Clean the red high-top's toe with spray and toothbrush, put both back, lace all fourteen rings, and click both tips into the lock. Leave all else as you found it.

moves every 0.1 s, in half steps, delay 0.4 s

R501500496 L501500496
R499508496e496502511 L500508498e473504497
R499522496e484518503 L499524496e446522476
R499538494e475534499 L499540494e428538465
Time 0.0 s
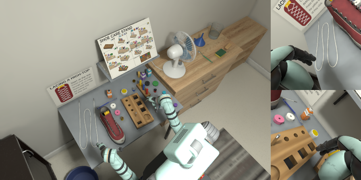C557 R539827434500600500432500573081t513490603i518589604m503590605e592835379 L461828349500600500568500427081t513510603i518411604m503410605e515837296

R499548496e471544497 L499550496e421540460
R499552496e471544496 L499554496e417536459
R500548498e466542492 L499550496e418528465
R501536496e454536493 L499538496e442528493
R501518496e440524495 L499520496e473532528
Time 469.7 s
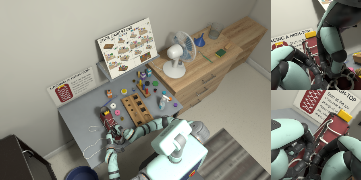C557 R475853392468595505448478583000t515531590i516544592m505536560e568833401 L471853390519564574550558436000t515469590i516456592m505462554e493854270

Rt500504498 Lt500503500i500497500
Lt500507501i499493500m500500501
Lt500506500m500501504
Lt500503500m500500505
Ri500496497 Lt500499499m500500505
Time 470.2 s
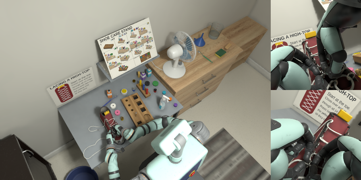C557 R475853392468595505448478583000t515532590i516544592m505536557e568833401 L471853390519564574550558436000t515470591i516454592m505462554e493854270

R506500497m500500499 L504500497m500500505
R510500498502502498500 L503496495
R513498502505504493500 L502492491
R513498504505504493500 L498490488
R513500502e492484514 L495492487
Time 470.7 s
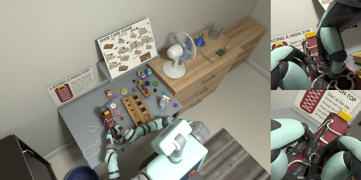C557 R475853392468595505448478583000t515532590i516544592m505537556e568833401 L471853390519564574550558436008t515475591i515448592m505463559e493854270

R512500500502500498500 L493492487
R511498502504500497500 L495492487
L498494490
hold
hold
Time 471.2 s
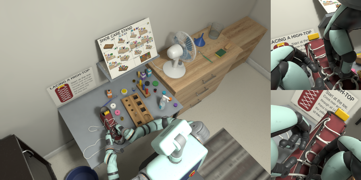C557 R477852393472596508450478583000t515532590i516544592m505537555e568833401 L469851388519564574550558436006t515474590i515447592m505463562e492853269

hold
R509490506
R515480513
R518486511
R518496509500502498500 L506500499
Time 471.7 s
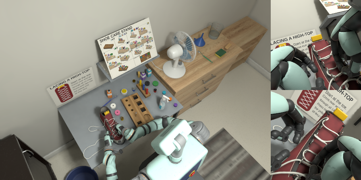C557 R478852393473596510449477583000t514532590i516544592m505537555e568833401 L468850386519564574550558436006t515474590i515447592m505463562e491852267

R519502504505504493500 L507494497
R516504499510506490500 L507486493498500500500
R509502496511500504500 L500486492493496503500
R503496495508492521500 L495490493487492509500
R502494498506488529500e524472552 L493490495484490511500
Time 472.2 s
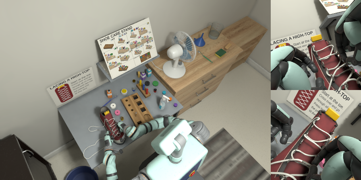C557 R481849397474596510450478584000t514532590i516544592m505537555e570834403 L468849386519565574550558436006t515474590i515447592m505463562e491852267

R502494498506486533500 L491492496482490510500
R502494498506486531500 L491492494482490510500
R501494496506486531500 L493490495484490511500
R501496496508486531500 L511488506484492511500
R499496496508486531500e519476533 L530486517485492509500
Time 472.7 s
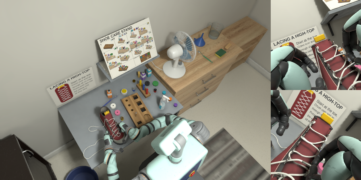C557 R481848397460590516451464579000t514532590i516544592m505537555e574833406 L466846384511573568551555433006t515474590i515447592m505463562e493854270

R500496498506486531500 L537484521485492509500e504504573
R500496498506486533500 L537484523485492509500e487498570
R499496496506486533500 L537484523485492509500e478492567
R499498496506486529500 L534486520487492509500e478490563
R499498496503492518500 L520492510493496505500e480490545
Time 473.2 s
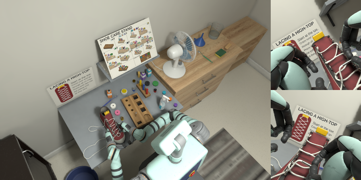C557 R480845397433573515455444570000t514532590i516544592m505537555e582830414 L468843386498583556552549430006t515474590i515447592m505463562e496856279

L509498502e485494525
Le485494519
R501502496500498500500
hold
hold
